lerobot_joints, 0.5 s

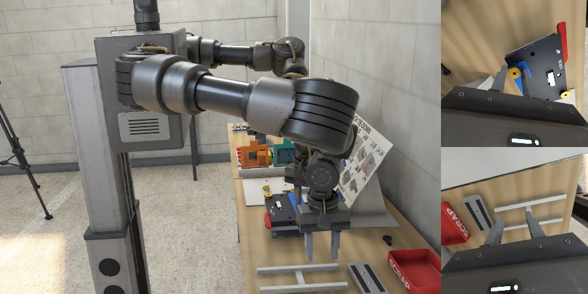R joints 85 40 -115 112 -65 -14 69, 440 -278 96, 1 0 -100, -100 -3 -1, 46. L joints 89 -9 -121 86 -59 1 -121, 454 -28 89, 0 0 -100, -80 60 0, 31. Torso joints 859. Base. Camera 232 -1069 637, -1 95 -32, 100 -1 -6
{"right_j1.pos": 85.3, "right_j2.pos": 39.8, "right_j3.pos": -114.6, "right_j4.pos": 112.2, "right_j5.pos": -65.2, "right_j6.pos": -13.7, "right_j7.pos": 68.6, "right_grip.pos": 42, "left_j1.pos": 88.8, "left_j2.pos": -9.1, "left_j3.pos": -121.5, "left_j4.pos": 85.9, "left_j5.pos": -58.6, "left_j6.pos": 1.1, "left_j7.pos": -121.5, "left_grip.pos": 28, "t1.pos": 859.2, "forward.pos": 0.0, "left.pos": 0.0, "turn_left.pos": 0.0}

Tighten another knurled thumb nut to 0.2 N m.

{"right_j1.pos": 85.3, "right_j2.pos": 39.8, "right_j3.pos": -114.6, "right_j4.pos": 112.2, "right_j5.pos": -65.2, "right_j6.pos": -13.7, "right_j7.pos": 68.6, "right_grip.pos": 42, "left_j1.pos": 82.4, "left_j2.pos": -6.2, "left_j3.pos": -110.7, "left_j4.pos": 83.6, "left_j5.pos": -69.2, "left_j6.pos": -5.3, "left_j7.pos": -64.7, "left_grip.pos": 28, "t1.pos": 859.2, "forward.pos": -0.1, "left.pos": 0.0, "turn_left.pos": 0.0}
